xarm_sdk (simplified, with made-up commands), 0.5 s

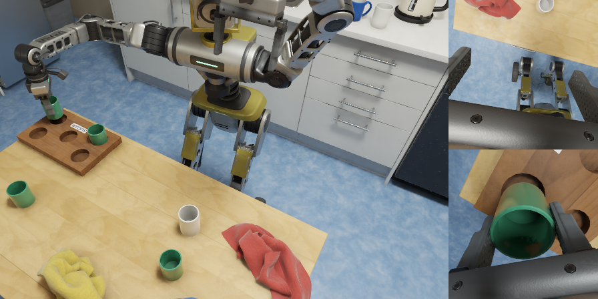R 314 -532 893, 0 -1 -100, 76 65 -1, 58. L 383 219 1323, 21 -2 -98, -9 -100 0, 110. Base. Camera 960 422 1691, -64 -27 -72, -40 92 1
right.set_servo_cartesian([313.6, -531.7, 893.1, -179.6, 0.3, 130.3])
right.set_gripper_position(445)
left.set_servo_cartesian([383.1, 219.5, 1322.5, 179.9, -12.0, -4.9])
left.set_gripper_position(850)
base.move(0.0, 0.0, 0.0)

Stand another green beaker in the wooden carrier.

right.set_servo_cartesian([312.1, -528.4, 883.5, -179.6, 0.3, 130.3])
right.set_gripper_position(411)
left.set_servo_cartesian([383.0, 219.6, 1322.5, 179.9, -12.0, -4.9])
base.move(-0.1, 0.0, 0.0)
